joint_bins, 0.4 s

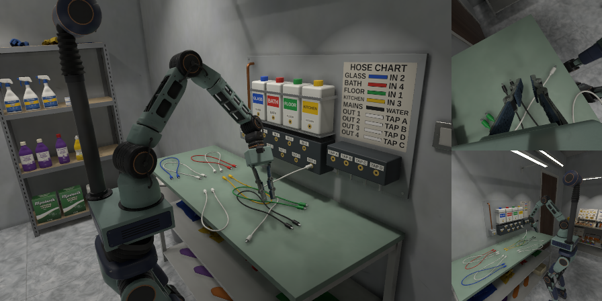R joints -14 36 -15 106 -26 49 124, 478 -110 151, -11 -48 -87, -97 23 0, 23. Torso joints 400. Base. Camera -195 -960 700, 48 82 -32, 85 -52 -6

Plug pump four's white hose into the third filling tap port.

137 137 128 126 148 142 161 43 128 128 128 128
